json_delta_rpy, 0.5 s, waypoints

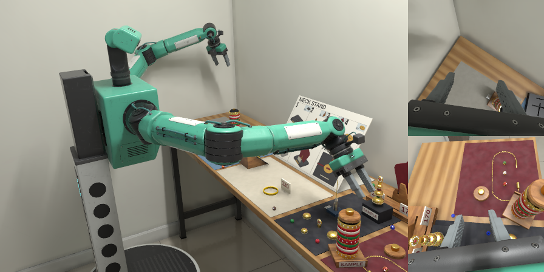R 571 -760 148, 14 -63 -76, -98 -22 0, 44. L 725 444 351, 39 16 -91, 39 -92 0, 75. Base. Camera -236 -1471 732, 36 86 -36, 91 -42 -7

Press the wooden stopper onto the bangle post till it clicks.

{"right": {"position": {"x": 3.8, "y": -106.1, "z": -79.8}, "rotation": {"roll": -1.6, "pitch": -0.4, "yaw": -9.9}}, "left": {"position": {"x": 0.0, "y": -0.2, "z": 0.0}}, "base": {"forward": 0.0, "left": 0.1, "turn_left": 0.0}}
